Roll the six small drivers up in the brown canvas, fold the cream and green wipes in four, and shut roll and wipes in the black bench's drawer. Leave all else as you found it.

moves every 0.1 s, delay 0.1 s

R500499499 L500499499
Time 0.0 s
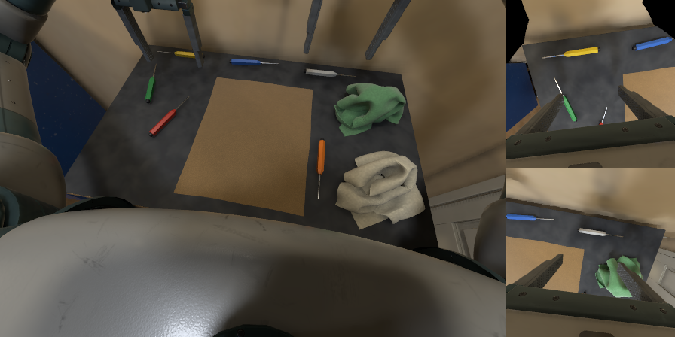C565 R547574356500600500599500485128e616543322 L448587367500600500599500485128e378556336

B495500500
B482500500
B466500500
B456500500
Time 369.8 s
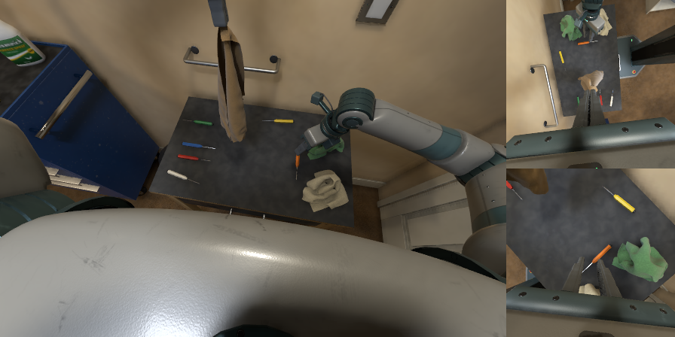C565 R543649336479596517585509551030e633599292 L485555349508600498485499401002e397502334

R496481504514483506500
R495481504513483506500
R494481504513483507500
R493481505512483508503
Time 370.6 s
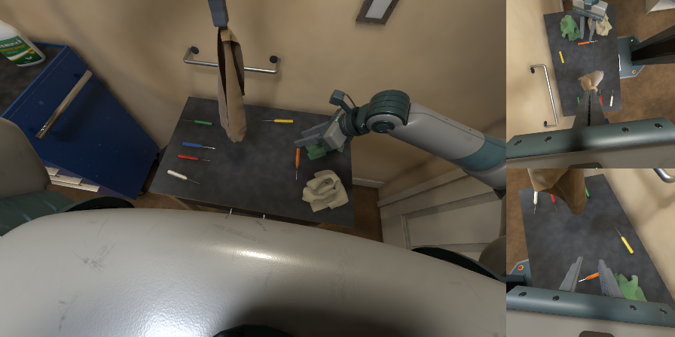C565 R538636340450582529555503584036e646592280 L485555349508600498485499401002e397502334

R487483503508484515500
R487483503508484515503
R486483503507485515500
R487482503507485515500
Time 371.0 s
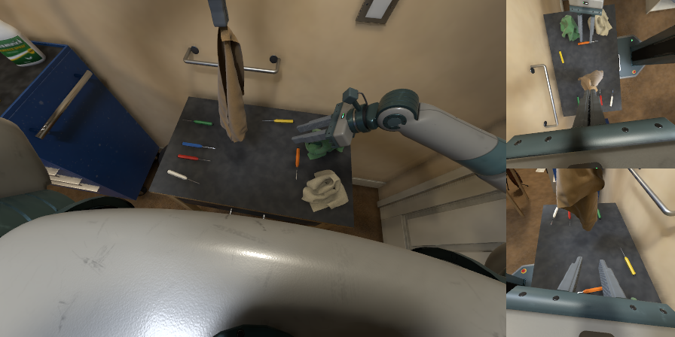C565 R534631341432569525537504593039e648591275 L485555349508600498485499401002e397502334

R487482503507485515500
R488483502507485515500
R489486501506487513500e496507501
R492488501505490510500
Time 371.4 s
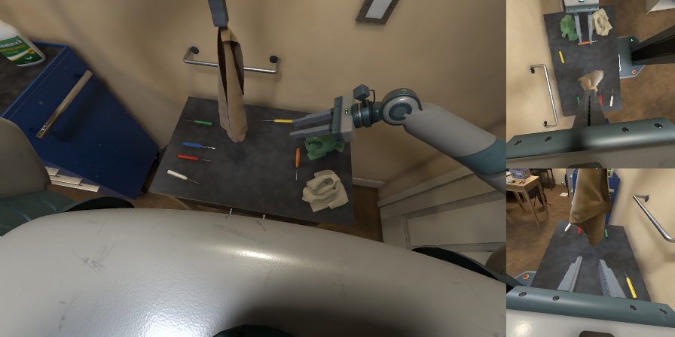C565 R530626342418555516520501598039e648593274 L485555349508600498485499401002e397502334

hold
hold
hold
R499499499500500501500
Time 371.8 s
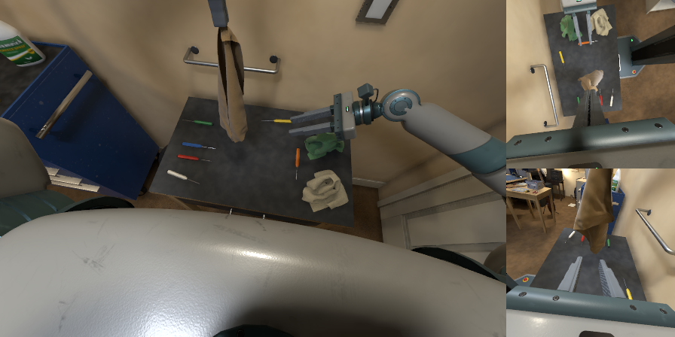C565 R529624342415550513515500599039e648594274 L485555349508600498485499401002e397502334

hold
hold
hold
R484490511501500506500
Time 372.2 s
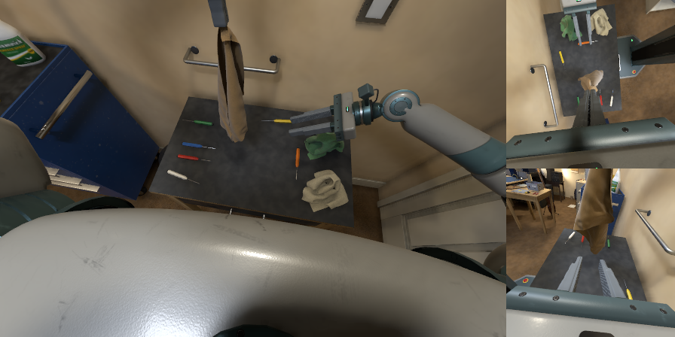C565 R529624342414550513516500599039e648594274 L485555349508600498485499401002e397502334

R469481524502500512500
R458475533503500517500
R455473536503500519497
R455472537503500519500
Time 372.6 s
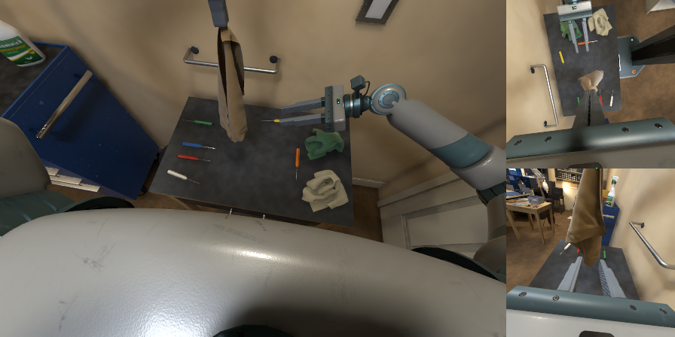C565 R519618350408537514515500599038e642600279 L485555349508600498485499401002e397502334

R458473534503500518500e457531527
R470479524503501513500e469522518
Re483512509
R495496503501501503500
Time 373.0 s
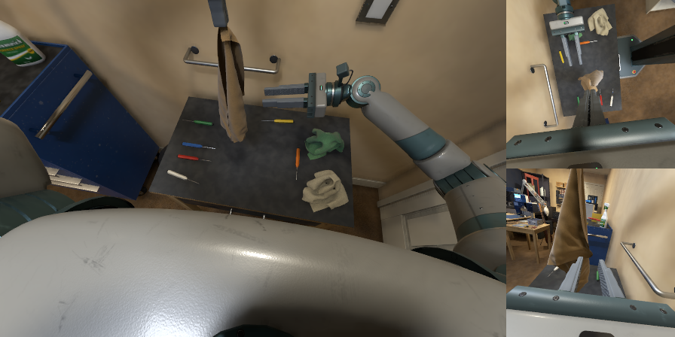C565 R506610361403519515515500599036e628610288 L485555349508600498485499401002e397502334

hold
R500499499
hold
hold
R502499495 L500499499500504500500
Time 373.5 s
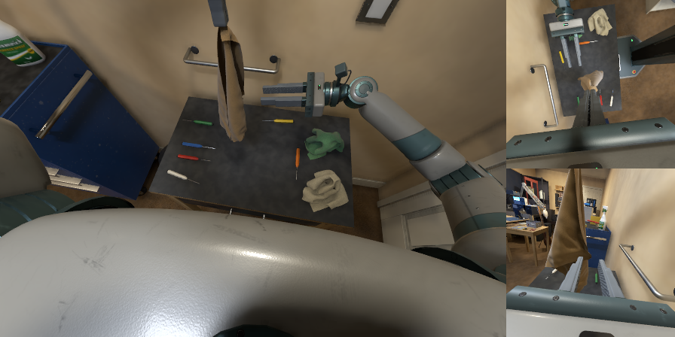C565 R506610361403518515515500599036e627611288 L485555349508600498485499401002e397502334

R505499489 L500499498500508500500
R508500483 L500499498500514500500
R511501478 L500499498500518500500
R512501476 L500500499500520500500e503506505
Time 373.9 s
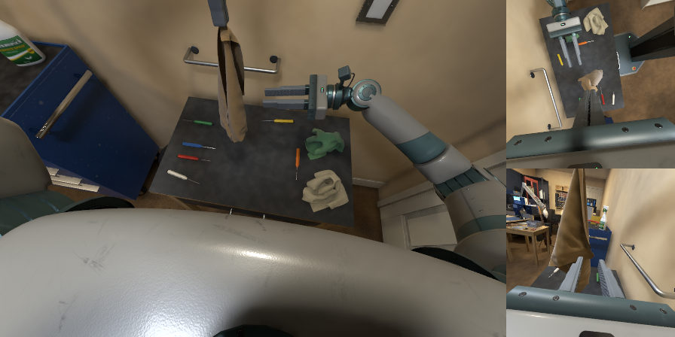C565 R508610358403518515515500599036e629611286 L485555349508600497474499403002e397503335

R513501475 L500499499500521500500
R512500475 L500499499501521500500
R512501475e515497480 L500499498501521500500
R510501479e512497483 L500500499500521500500
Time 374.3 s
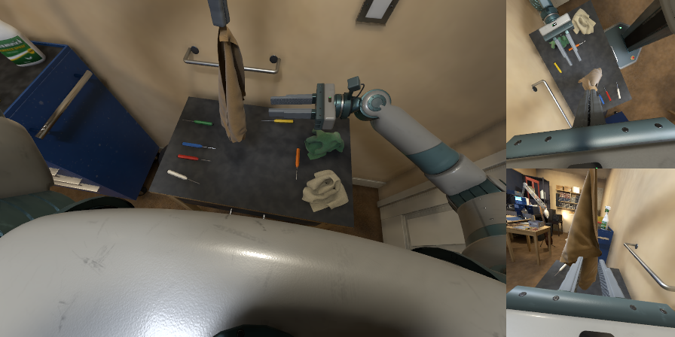C565 R513611349403518515516500599036e636610277 L485555349507600496449500414002e398505337

R508501484e508498488 L499499499500522500500
R504500490e504500493 L499499499500522500500
Re501500498 L499499499500522500500
L499500498500521500500
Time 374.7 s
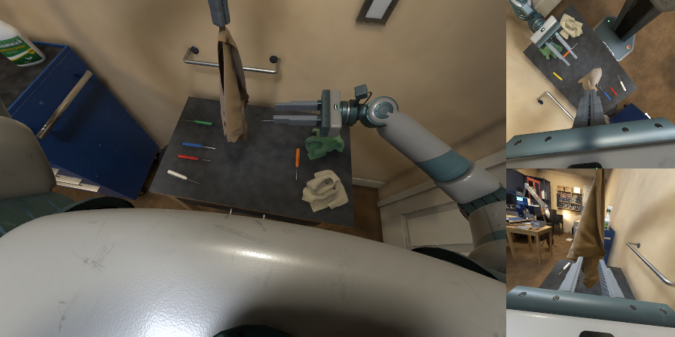C565 R515611345403518515515500599036e638610273 L485555349506600494431500428002e399507338

L500500499500521500500
L500499499500521500500
L500499499500522500500
L499499498500522500500
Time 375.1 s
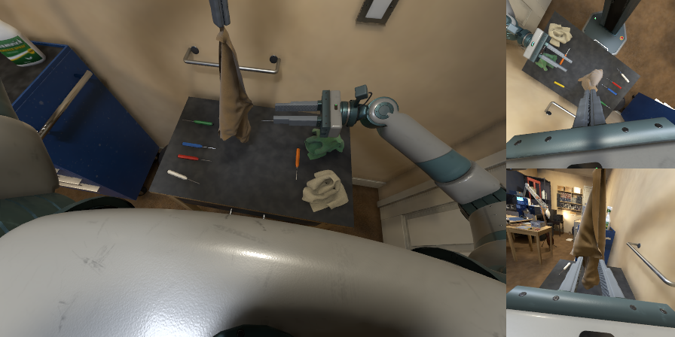C565 R515611345403518515515500599036e639610273 L485555349504600493415499447002e401509340

L499499498500521500500e504503503
L499499498500521500500e503497500
L499499499500521500500e503493498
L499499499501522500500
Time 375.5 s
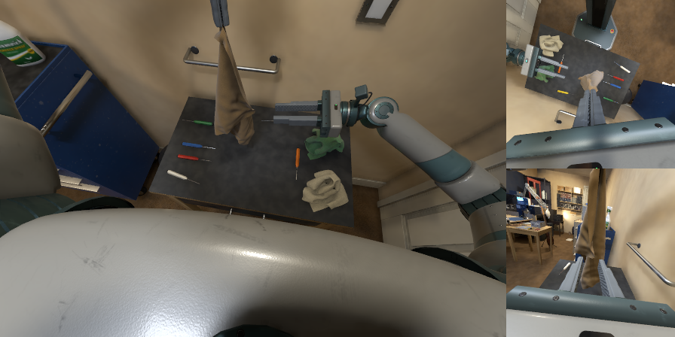C565 R515611345403518515515500599036e639610273 L485555349502600492404499473002e403510341

L499499499501521500500
L500500499500518500500
L500500499500513500500e504502503
L499499499500508500500
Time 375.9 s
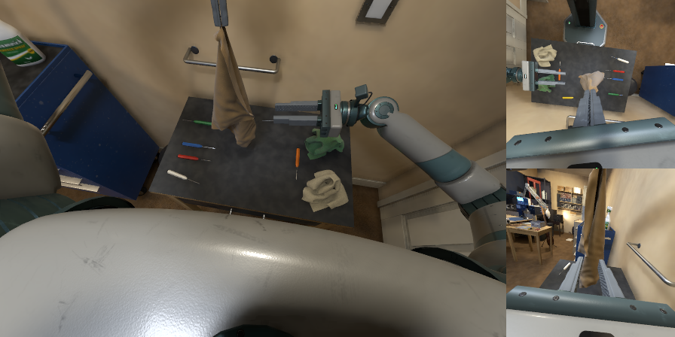C565 R515611345403518515515500599036e638610273 L485555349500600492400499493002e404510341

hold
L499499498
hold
hold
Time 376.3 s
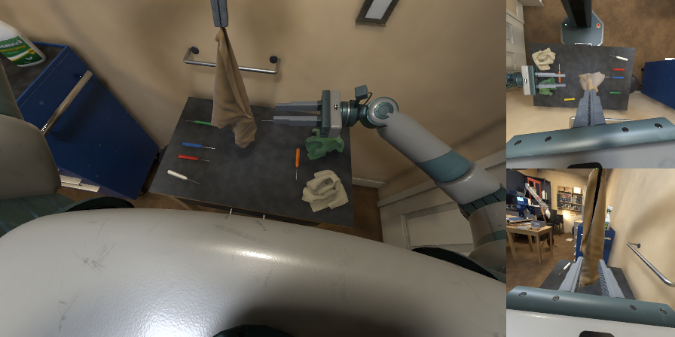C565 R515611345403518515515500599036e638610273 L485555349500600492400499498002e404510341

hold
hold
hold
hold
hold
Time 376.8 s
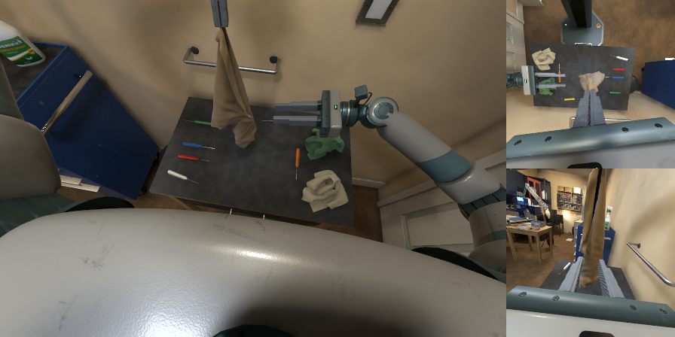C565 R515611345403518515515500599036e638610273 L485555349500600492400499498002e404510341

hold
hold
hold
hold
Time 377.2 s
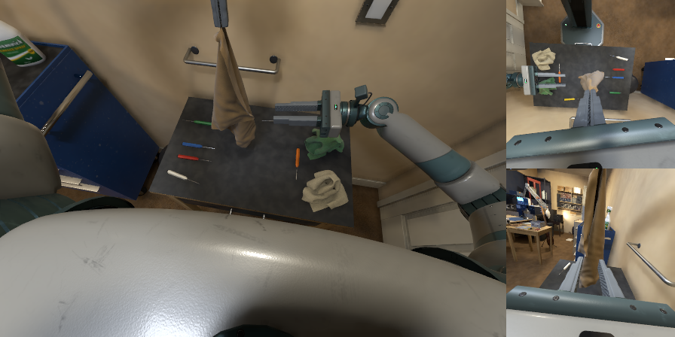C565 R515611345403518515515500599036e638610273 L485555349500600492400499498002e404510341

hold
hold
hold
hold
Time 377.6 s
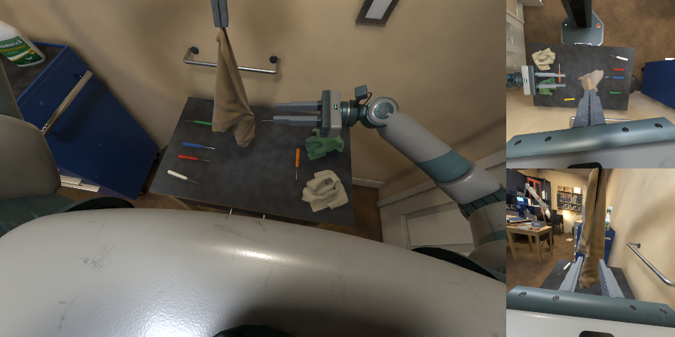C565 R515611345403518515515500599036e638610273 L485555349500600492400499498002e404510341

hold
hold
hold
hold
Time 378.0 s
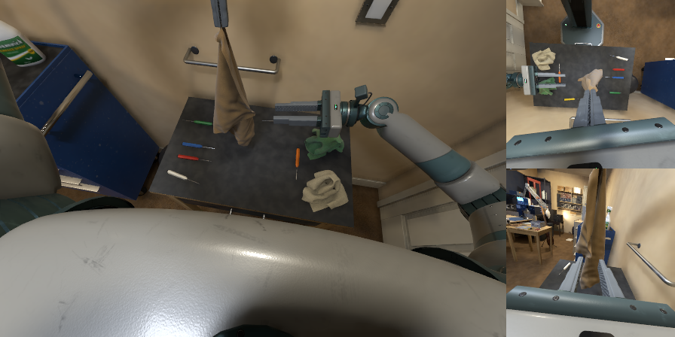C565 R515611345403518515515500599036e638610273 L485555349500600492400499498002e404510341

hold
hold
hold
hold
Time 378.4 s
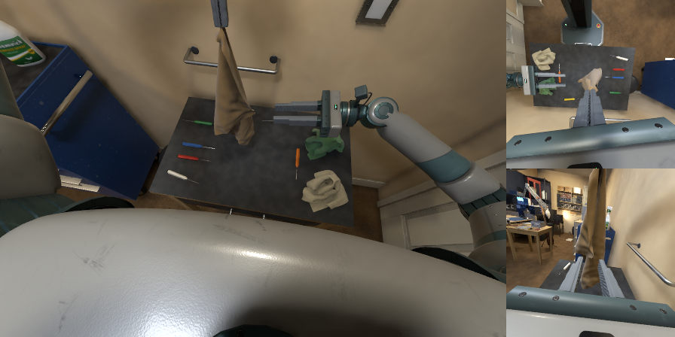C565 R515611345403518515515500599036e638610273 L485555349500600492400499498002e404510341

hold
hold
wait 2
R495500502500497501500
R490501506500493501500
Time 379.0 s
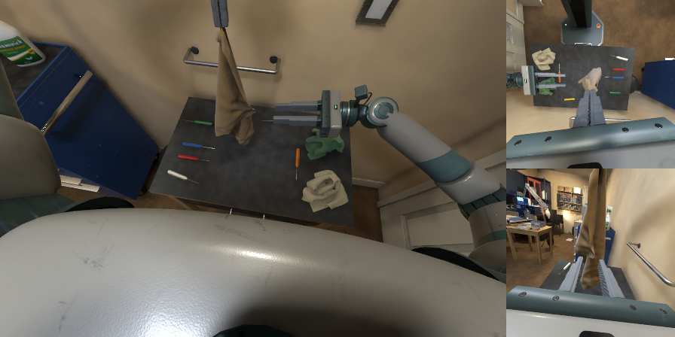C565 R515611345403518515515500599036e638610273 L485555349500600492400499498002e404510341

R484502511500488502500
R479502513500485502497
R474502512500486502500
R472502508500490502500
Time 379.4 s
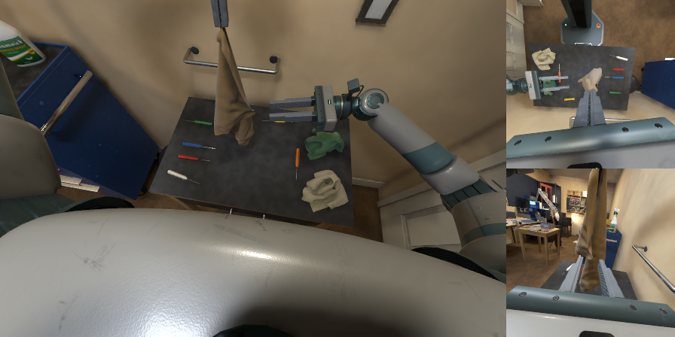C565 R510612349401515501501500600033e628614284 L485555349499600492400499498002e404510341

R471502503501494501500
R473503499501497500497
R478502498e488502511
R484501498
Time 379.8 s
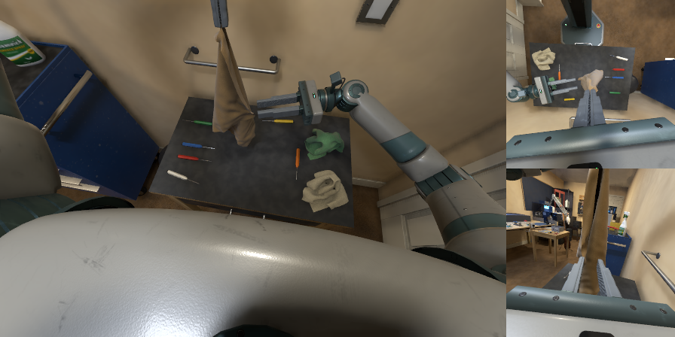C565 R501613350401514494494500600030e621616289 L485555349500600492400499498002e404510341

R490500499500501500500
hold
hold
R500499499500500500495
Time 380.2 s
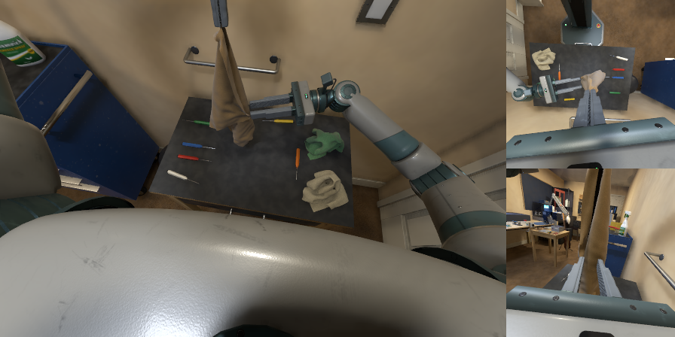C565 R497614350401514494494500600030e620617290 L485555349500600492400499498002e404510341

hold
hold
R500499499500500500495
hold
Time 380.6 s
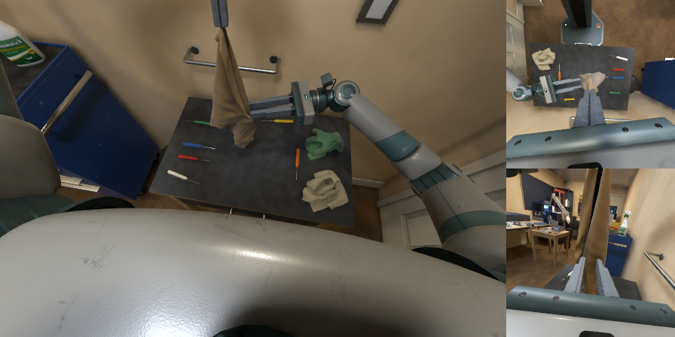C565 R497614350401514494494500600025e620617291 L485555349500600492400499498002e404510341

R500499498500500500495
hold
hold
R500499499500500500495
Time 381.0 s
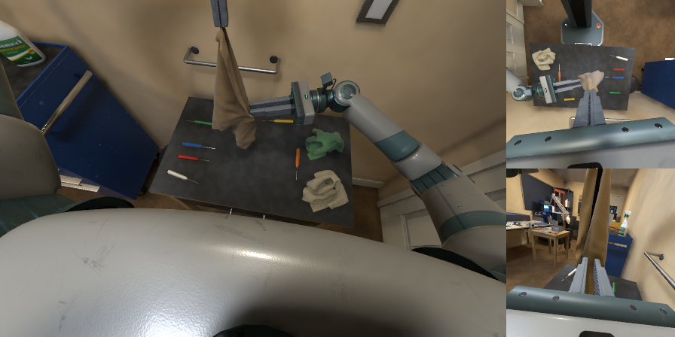C565 R497614350401514494494500600015e620617290 L485555349500600492400499498002e404510341

hold
R500499499500500500497
hold
R499499499500500500497
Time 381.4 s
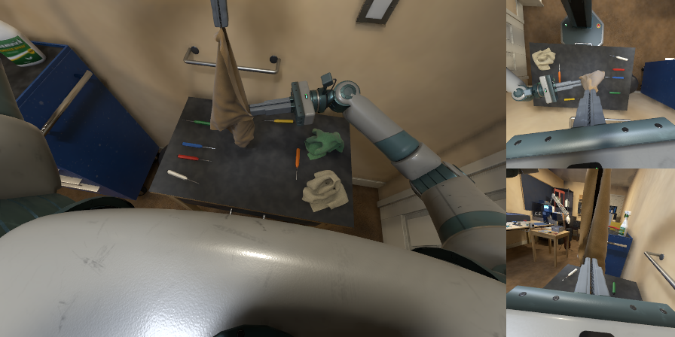C565 R497614350401514494494500600004e620617290 L485555349500600492400499498002e404510341

hold
hold
hold
hold
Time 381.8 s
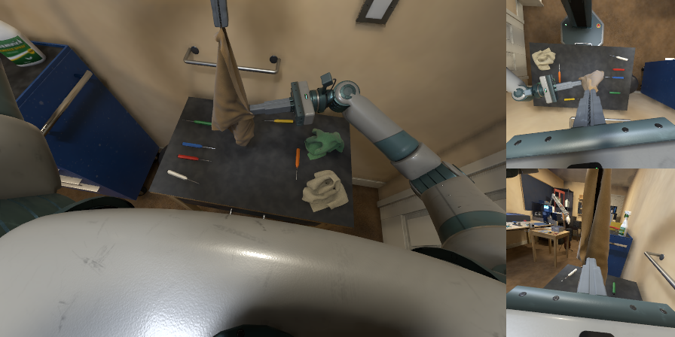C565 R497614350401514494494500600000e620617291 L485555349500600492400499498002e404510341

hold
hold
hold
hold
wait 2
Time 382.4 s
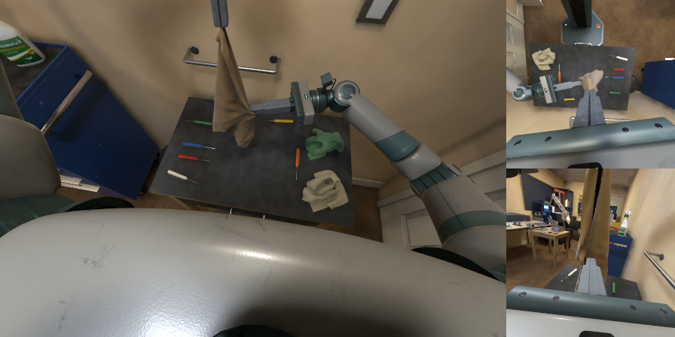C565 R497614350401514494494500600000e620617291 L485555349500600492400499498002e404510341

hold
hold
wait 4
R507499498500502500514
R513498498501504500519
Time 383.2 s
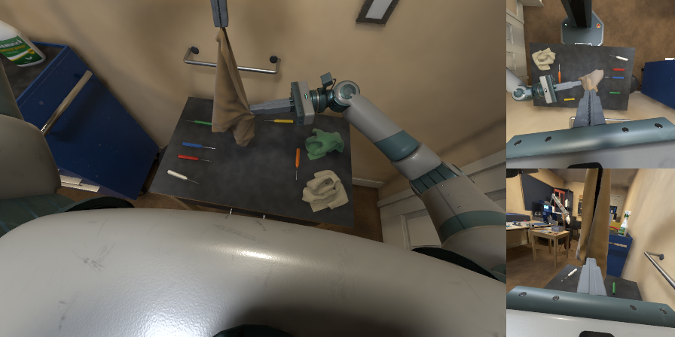C565 R497614350401514494494500600000e620617290 L485555349500600492400499498002e404510341

R520497495501507500500
R522496493501510500521
R519497489500511500500
R513498488500512500510
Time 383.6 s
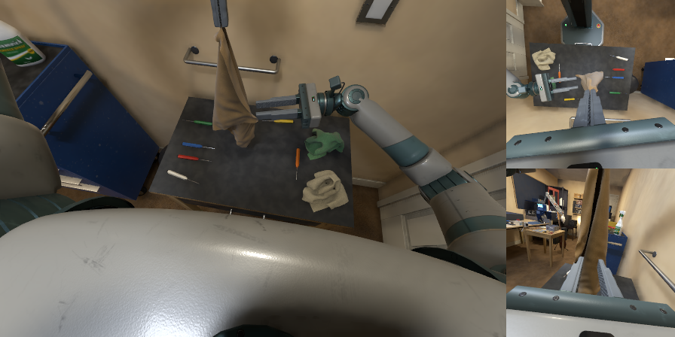C565 R503613349401514503503499600040e627616282 L485555349500600492400499498002e404510341

R507498488500510500500
R504499490500508500500e514495487
hold
hold
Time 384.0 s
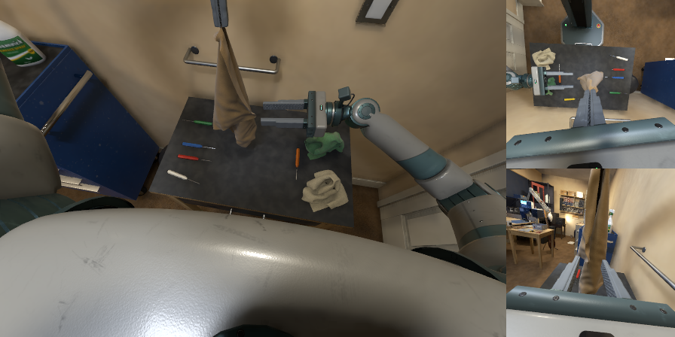C565 R506613345402514514514500599050e633614277 L485555349500600492400499498002e404510341

hold
hold
hold
hold
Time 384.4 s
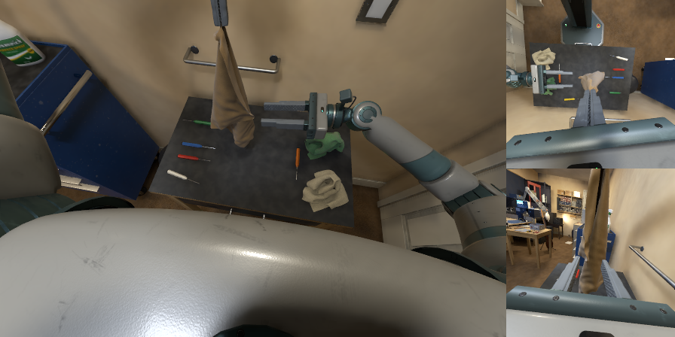C565 R506613345402514515515500599050e633614276 L485555349500600492400499498002e404510341

hold
hold
hold
hold
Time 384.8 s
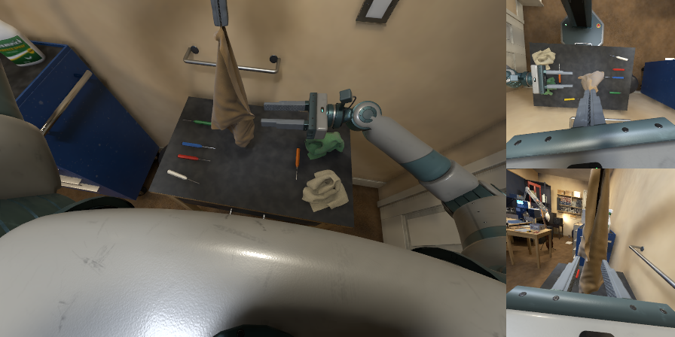C565 R506613345402514515515500599050e633614276 L485555349500600492400499498002e404510341

hold
hold
hold
hold
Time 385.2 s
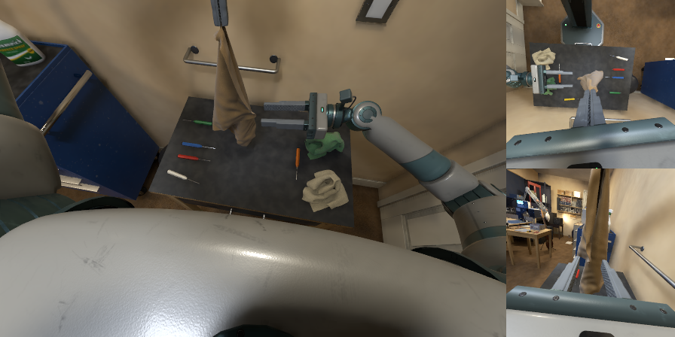C565 R506613345402514515515500599050e633614276 L485555349500600492400499498002e404510341

hold
hold
hold
hold
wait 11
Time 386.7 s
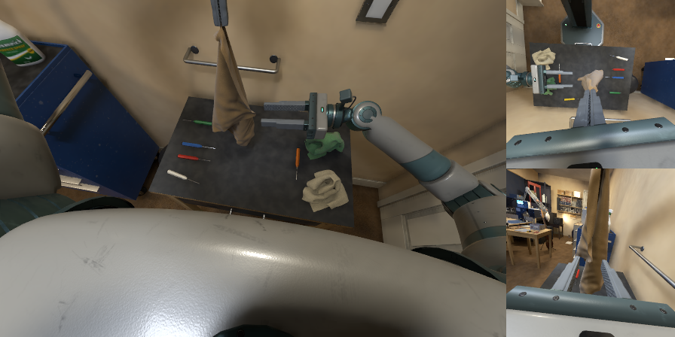C565 R506613345402514515515500599050e633614276 L485555349500600492400499498002e404510341

hold
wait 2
R496499499500500500497
R492499499500500500495
R487500500
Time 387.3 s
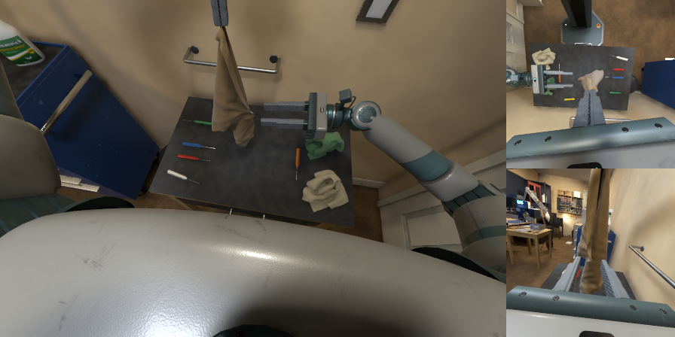C565 R505613345402514515515500599045e633614277 L485555349500600492400499498002e404510341

R484500500500500500496
R482501501
R482501501
R484501500
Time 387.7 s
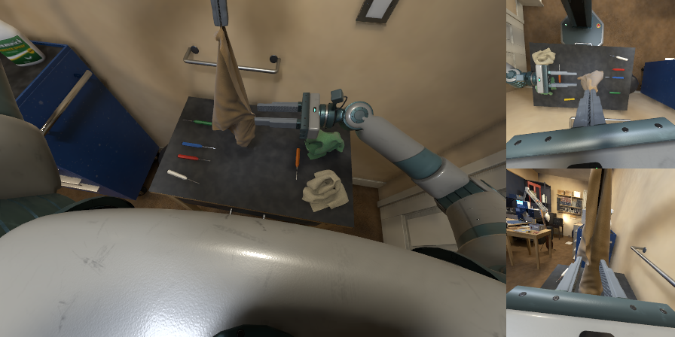C565 R500613346402514515515500599041e630615280 L485555349500600492400499498002e404510341

R488500500
hold
R497499499
hold
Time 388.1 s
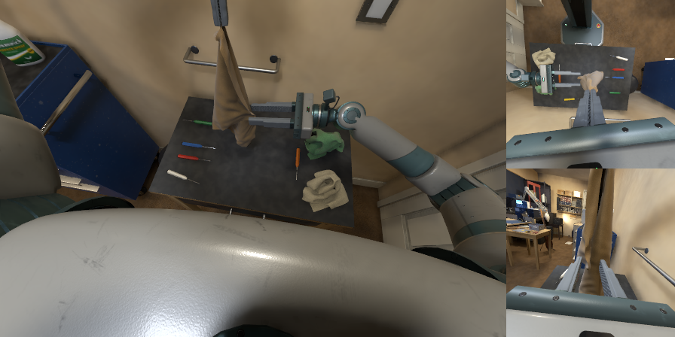C565 R497613346402514515515500599041e628615282 L485555349500600492400499498002e404510341

R499499499500500500495
hold
hold
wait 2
R500499498500500500495
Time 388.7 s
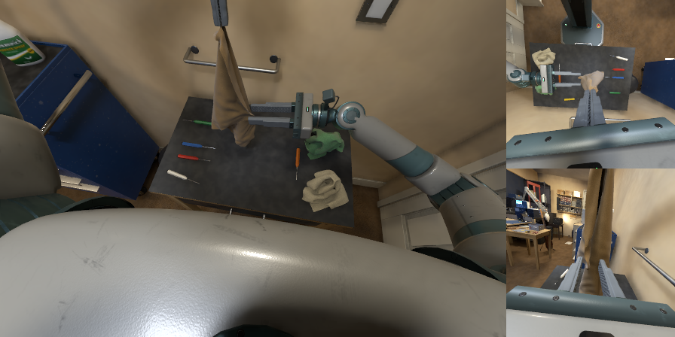C565 R497613346402514515515500599036e628616282 L485555349500600492400499498002e404510341

hold
R500500498500500500495
R499500499
R499499499500500500495
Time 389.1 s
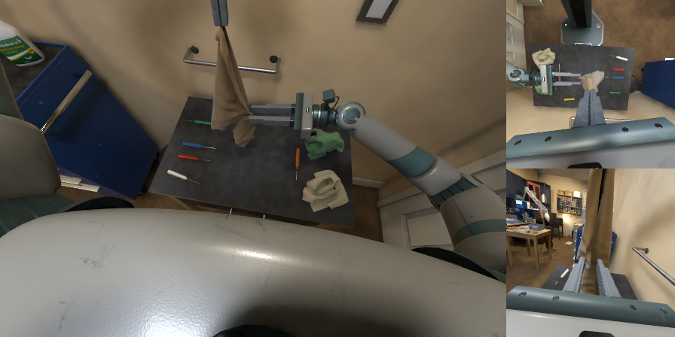C565 R497613346402514515515500599028e628616282 L485555349500600492400499498002e404510341

hold
R500499499500500500497
R500499499500500500495
R500499499500500500495
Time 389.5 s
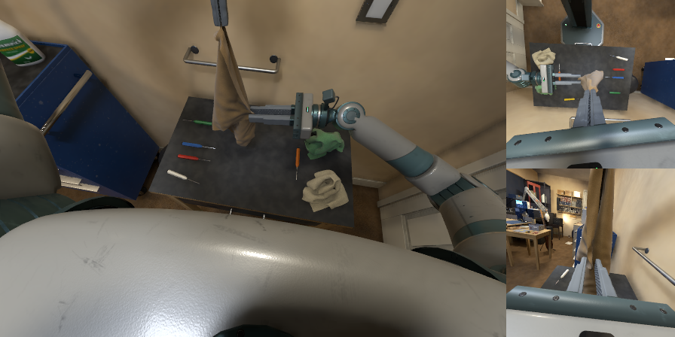C565 R497613346402514515515500599018e628616282 L485555349500600492400499498002e404510341

R500499499500500500495
R499499499500500500495
R499499499500500500496
R499499499500500500497
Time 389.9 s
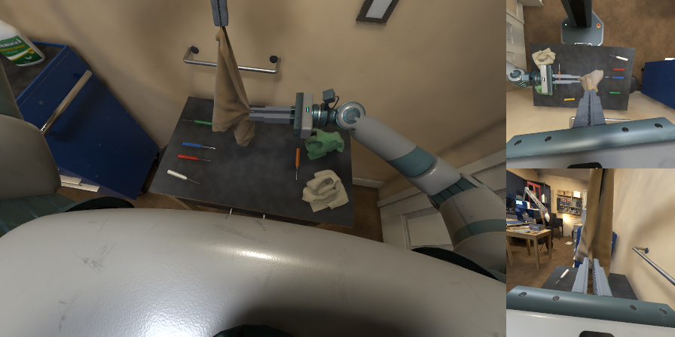C565 R497613346402514515515500599008e628616282 L485555349500600492400499498002e404510341

hold
R500499499500500500497
hold
hold
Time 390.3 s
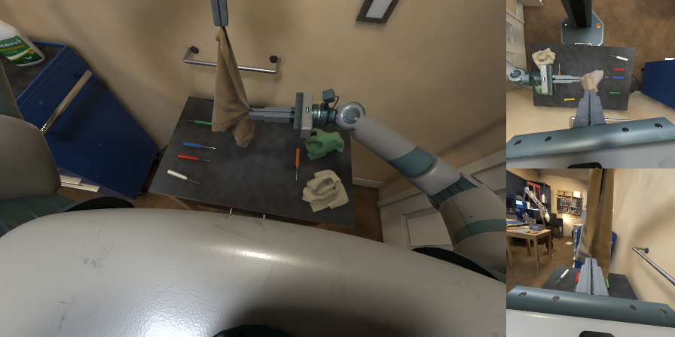C565 R497613346402514515515500599002e628616282 L485555349500600492400499498002e404510341

hold
hold
R500499499500500500505
hold
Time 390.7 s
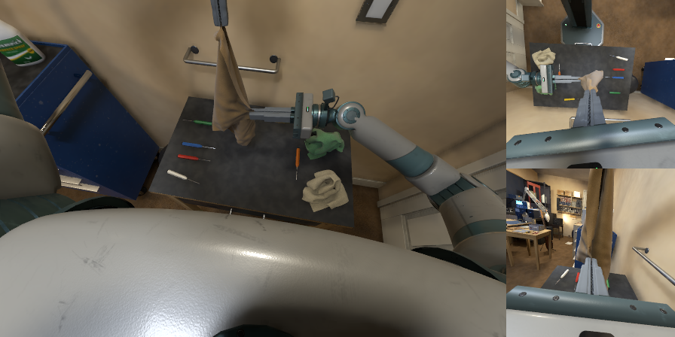C565 R497613346402514515515500599002e628616282 L485555349500600492400499498002e404510341

hold
hold
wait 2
R503498496500500498500 L497500498499497500500
R508496494499500495500 L494501496499493500500
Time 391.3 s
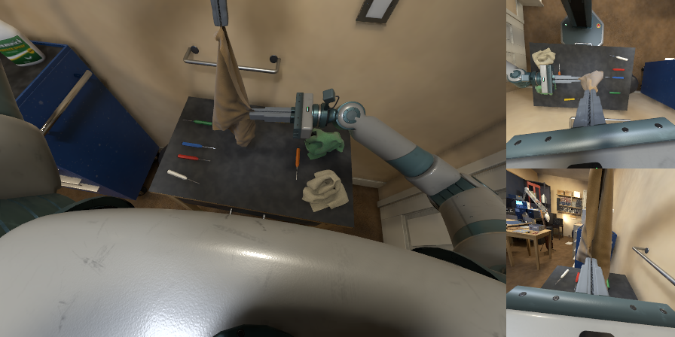C565 R497613346402514515515500599002e628615282 L485555349500600492400499498002e404510341

R513493491498500491500e519471507 L490503494498488500500
R517491490497499489500e523463509 L487504492498485500500
R520490488496499487500 L486504491497483501500
R521490488496499487500 L485505491497483501500
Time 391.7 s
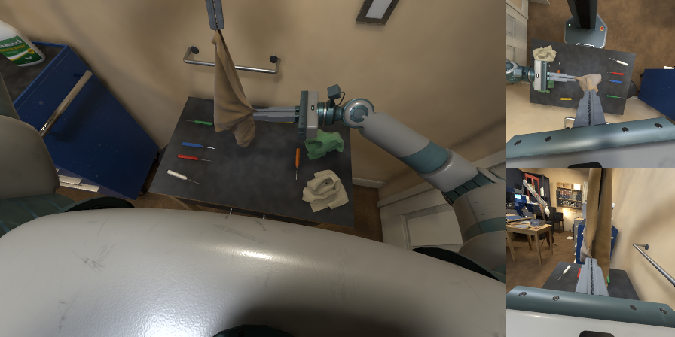C565 R502612343404524514515501599002e635605284 L481556347501599490401499484002e399510340

R520489487495499487500 L486506491497483501500
R520488487495498487500 L486507491497482501500
R519487487495498487500 L487508491497482501500
R519486487496498486500 L487508492497482501500e483503492
